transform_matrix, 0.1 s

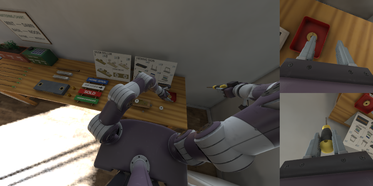R 433 -427 391, 64 -1 -77, -42 83 -36, 31. L 485 -170 92, 13 -69 -71, -98 -18 -1, 52. Base. Camera 9 11 879, 51 11 -86, 20 -98 0
right matrix: -0.645 -0.423 0.636 0.433 -0.557 0.830 -0.013 -0.427 -0.523 -0.363 -0.772 0.391; gripper: 0.031
left matrix: 0.123 -0.983 0.133 0.485 -0.696 -0.181 -0.695 -0.170 0.707 -0.007 -0.707 0.092; gripper: 0.052
base: 0.000 0.000 0.000

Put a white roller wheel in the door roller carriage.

right matrix: -0.645 -0.422 0.637 0.433 -0.558 0.829 -0.015 -0.426 -0.522 -0.366 -0.771 0.392; gripper: 0.021
left matrix: 0.117 -0.985 0.126 0.442 -0.698 -0.172 -0.695 -0.147 0.706 -0.007 -0.708 0.091
